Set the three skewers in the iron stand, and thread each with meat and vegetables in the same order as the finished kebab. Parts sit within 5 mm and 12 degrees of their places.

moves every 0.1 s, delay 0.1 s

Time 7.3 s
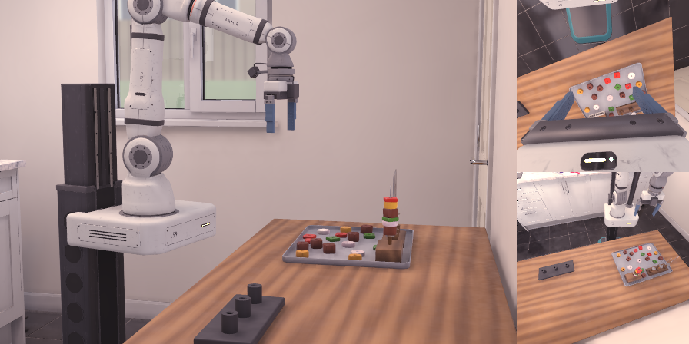C507 R513536737501600500547500588110e425453755

hold
B497500501
B490500503
B479500506
B469500510
B461499514
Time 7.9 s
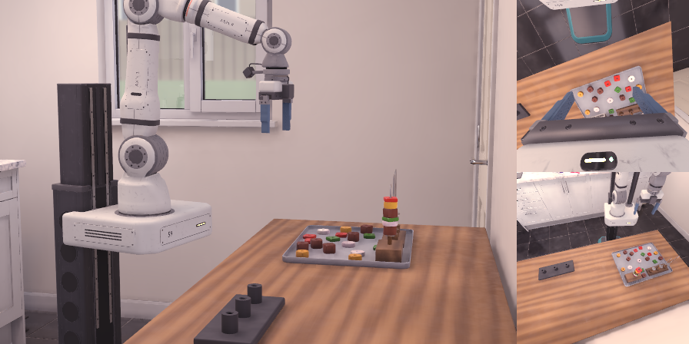C507 R507536740500600500547500588110e419453759

B454499518
B449499520
B446499521
B446499522
B448499522
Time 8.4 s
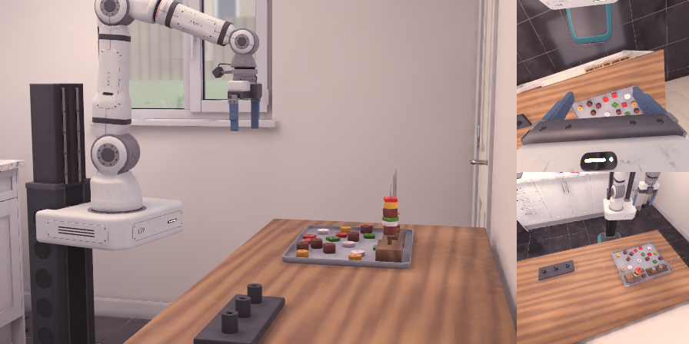C507 R484536757501600500543500590110e396453771

B453499521
B459498519
B467498516
B477498511
B489498506
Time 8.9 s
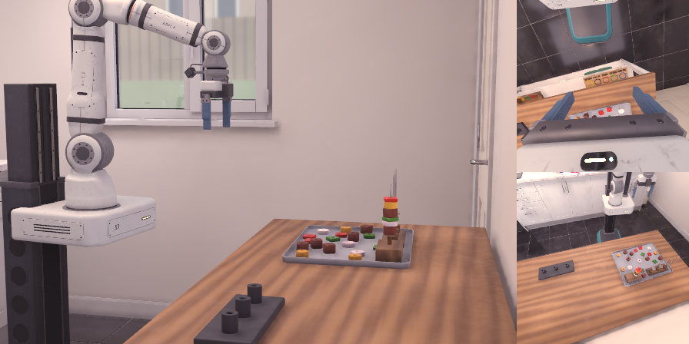C507 R467535770501600500539500592110e379453780

B497497498
B500497484
B500497464
R499499500 B500497442
R500500498 B500497423
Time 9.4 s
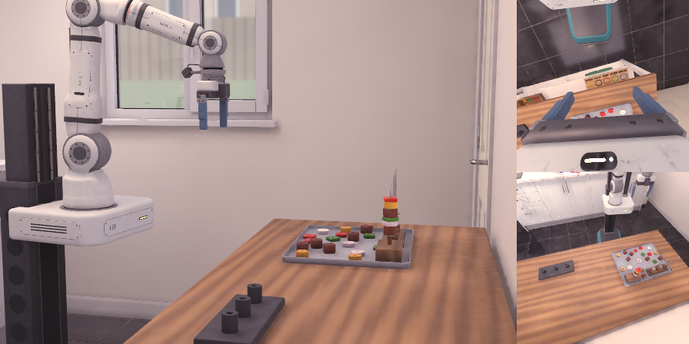C507 R466535765501600500543500590110e378453779

B499497409
R499500500 B499497401
B500496400
B500496405
B499496416
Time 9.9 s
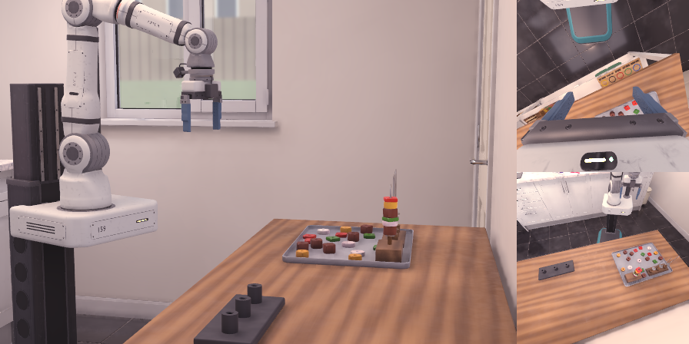C507 R459536741501600500563499578110e376453776

B500494433
B501494454
hold
R501499503
hold
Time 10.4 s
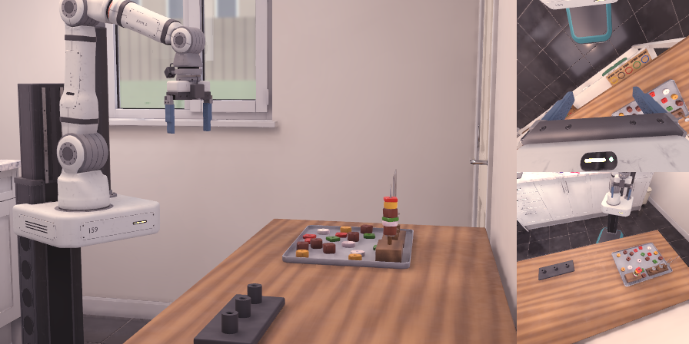C507 R453536732501600500571500570110e375453775

R501500500
hold
hold
R499500500
hold
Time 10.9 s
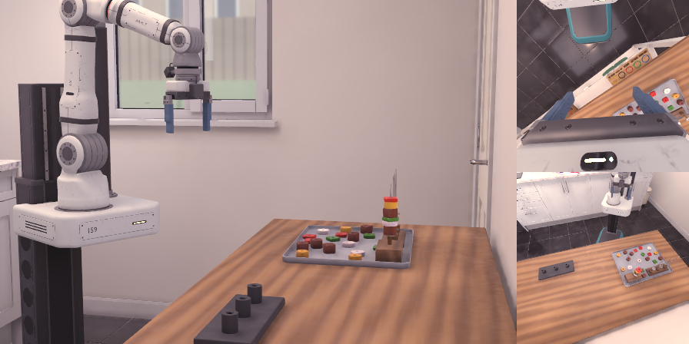C507 R453536731501600500572500570110e375453775

hold
hold
B502500500
B509500501
B520500501
B531501504
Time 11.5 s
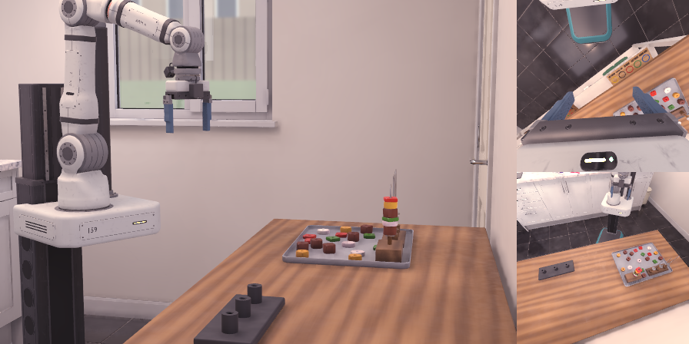C507 R454535728501600500572500569110e377453772

B539502510
B545502512
B549503513
B551503515
B552504514
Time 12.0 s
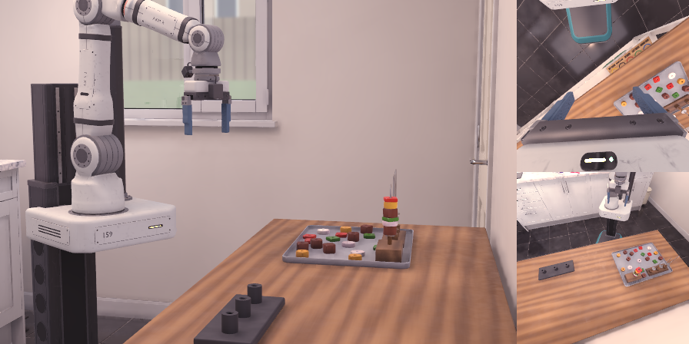C507 R470536711501600500572500570110e393453756

B549504512
B544504509
B537504506
B529504503
B519505499
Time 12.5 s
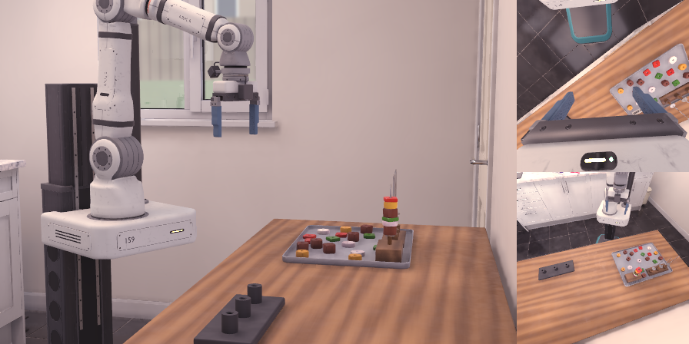C507 R487536699501600500570500572110e407453741

B509505496
hold
hold
hold
hold
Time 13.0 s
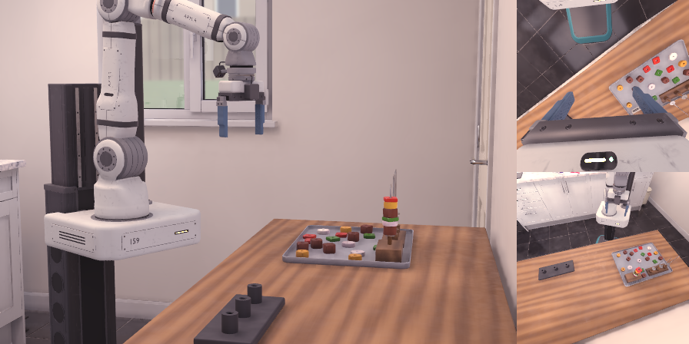C507 R488536698501600500569500572110e409453739

hold
hold
R500502503500504501460 B500500500
R500506506501508502460
R502510511503514503460
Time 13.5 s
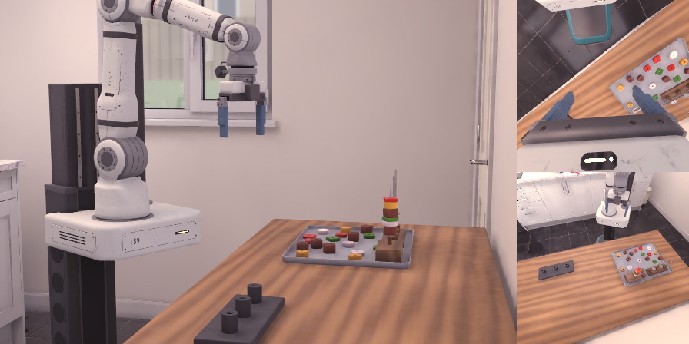C507 R489537698499600500573500568104e410453739

R502512516504519503460
R504514521505524503460
R507515524506527503460
R510515526507529503467
R513513527507529502500
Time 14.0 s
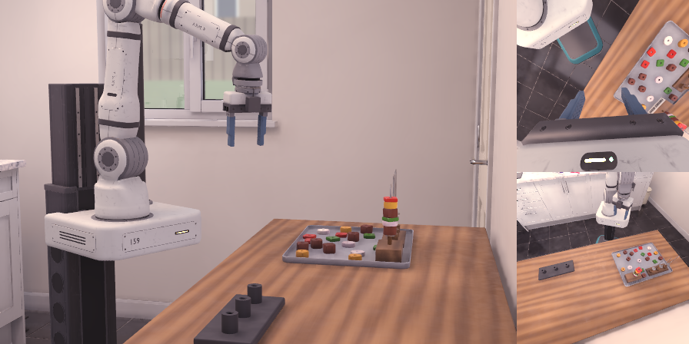C507 R491544709496599511595500532059e414453737

R515512526507528501500
R518510526507528500500
R521509525507529500500
R524508524508529499500
R527506521508529498500
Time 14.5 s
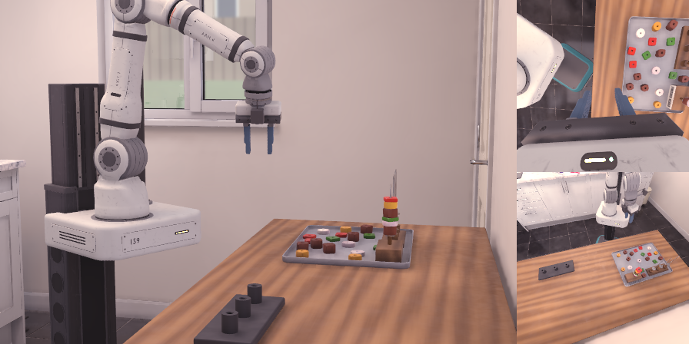C507 R501549723504597524598500481044e419454736

R529505519507529497500
R531503517506528497500
R532502514506528496500
R533500510506529495500
R533500507506529494500
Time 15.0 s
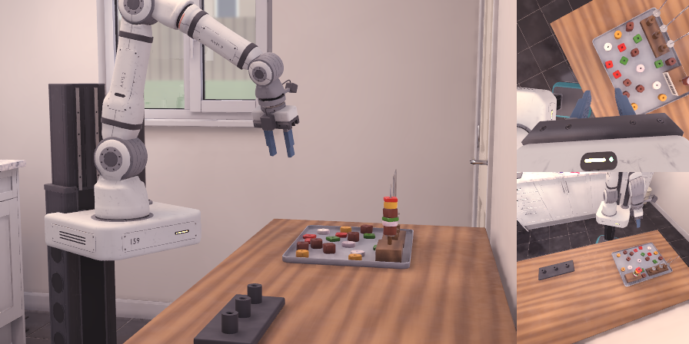C507 R517551731523593528576500436044e424455736

R533498503505528494500
R533497500504528494500
R529496497503525494500
R524496496502521494500
R518496495501516496500
